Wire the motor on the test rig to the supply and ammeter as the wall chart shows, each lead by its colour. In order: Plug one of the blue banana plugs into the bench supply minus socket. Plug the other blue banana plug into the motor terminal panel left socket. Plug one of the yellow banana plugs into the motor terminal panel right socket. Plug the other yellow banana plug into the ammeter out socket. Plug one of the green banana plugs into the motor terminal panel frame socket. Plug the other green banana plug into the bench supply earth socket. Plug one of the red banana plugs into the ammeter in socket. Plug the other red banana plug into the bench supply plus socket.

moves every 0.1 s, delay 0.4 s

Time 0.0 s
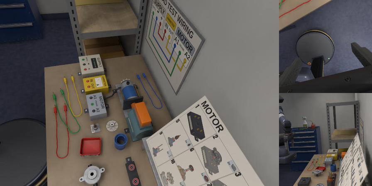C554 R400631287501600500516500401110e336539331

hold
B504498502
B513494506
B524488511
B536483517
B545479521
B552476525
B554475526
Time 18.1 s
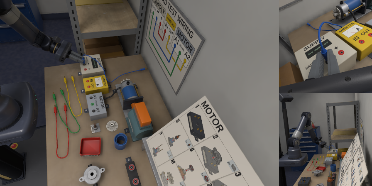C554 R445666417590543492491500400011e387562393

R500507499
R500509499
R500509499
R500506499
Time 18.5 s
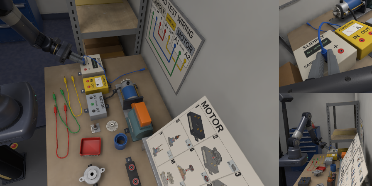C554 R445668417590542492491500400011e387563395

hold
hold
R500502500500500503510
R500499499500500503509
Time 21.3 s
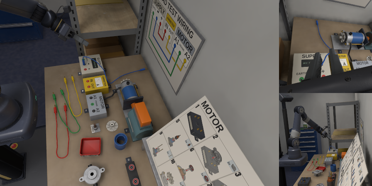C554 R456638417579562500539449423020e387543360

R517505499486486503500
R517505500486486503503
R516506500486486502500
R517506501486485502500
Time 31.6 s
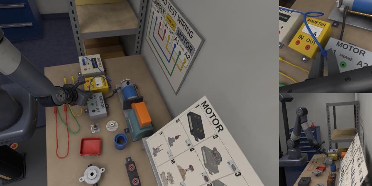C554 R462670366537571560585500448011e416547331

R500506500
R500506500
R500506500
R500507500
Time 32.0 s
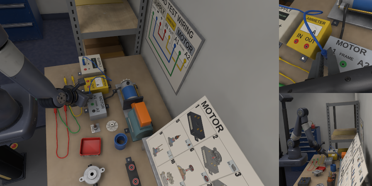C554 R462671366537571560585500448011e419548331

R500508500
R500509500
R500507500
R500507500499500501500
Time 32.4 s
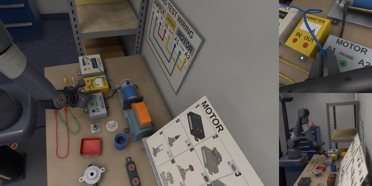C554 R462673366537570561585500448011e421549331

hold
hold
R500502500498500501510
R500499500498500501509
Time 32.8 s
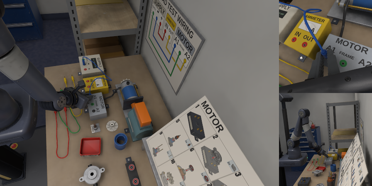C554 R462674365537570561585500448011e423550330

R500497501
R499497500
R498497497
R497494495
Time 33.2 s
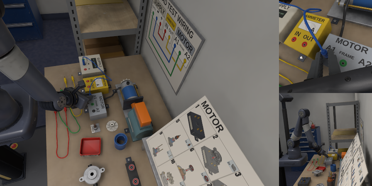C554 R463674366537570561586500448020e422550331

R494486490
R491480485500500501500
R490479483500502503500
R490482485500505505500
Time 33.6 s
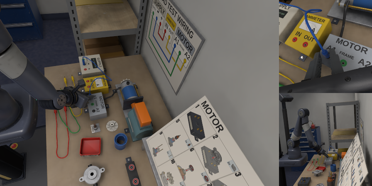C554 R462672365537571560585500448020e419549330

R489489488500508508500
R489497491500510511500
R488501494501512512500
R487502496501513513500
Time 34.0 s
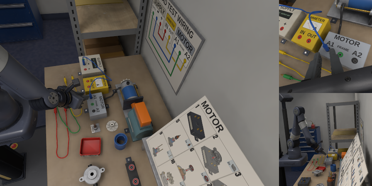C554 R458663358536572559583503445020e406543328

R487503498500513513500
R487504499500512513500
R487504500500512513500
R488504501501512512500
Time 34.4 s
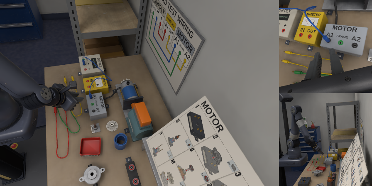C554 R452663355533578554571518432020e399541329

R489504502501512512500
R490504503500512512503
R490503504500512512500
R490504504501512512500
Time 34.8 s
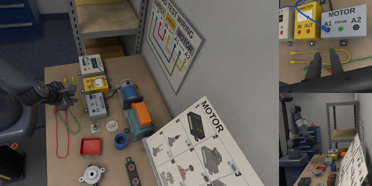C554 R447665356527583549552530420020e396540330

R491504504501511512500
R491504505500511512500
R490504506500512513500
R491504507501513513500
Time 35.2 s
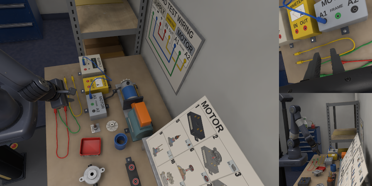C554 R442667357520586546531539413023e395539331

R491504508501513513500
R490504509500513513503
R490504510500513514500
R490504511501514515500
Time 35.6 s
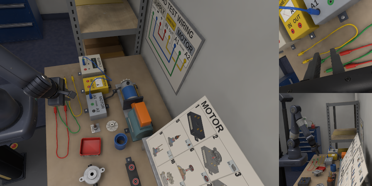C554 R438668360511589544506544410023e396540333

R489505513501516516500
R488505516501517517500
R487506520501518518500
R487507523501519519500
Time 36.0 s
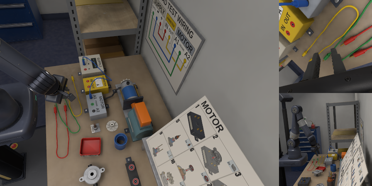C554 R434670365501590544478543412026e399541335

R486509528501521521500
R484511535501523524500
R484513540501523523500
R486514540502521521500
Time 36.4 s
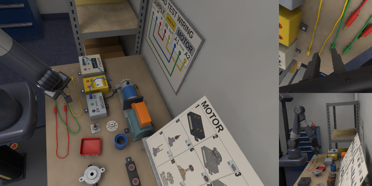C554 R429673374489588546445534423026e406543339

R488514533502517517500
R492512524501512512500
R495508514501507507500
R498505506501504504500
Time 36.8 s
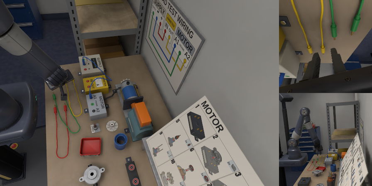C554 R422679391477581554415510448026e418550351

hold
hold
hold
hold
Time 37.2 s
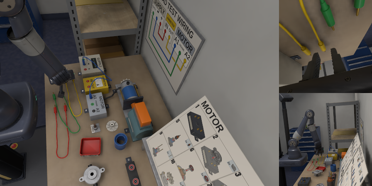C554 R420683398473577558409499459026e423555357

R501504500500501499500
R501509500500501499496
R501509500501501500500
R502507500501501500500
R501505500
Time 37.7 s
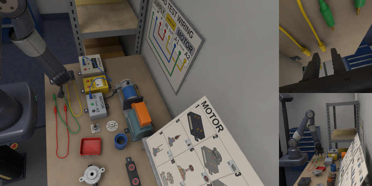C554 R420684398474577558408499460026e424556358

R500504500
R499503500
R499503499
hold
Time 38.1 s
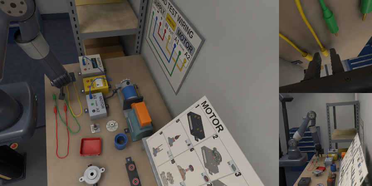C554 R421688398475576559408500461022e428559360

R500502499500500500478
hold
hold
hold
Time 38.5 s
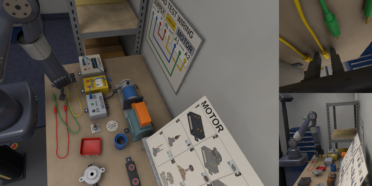C554 R421689399475576560408500461022e429560360

hold
hold
hold
hold
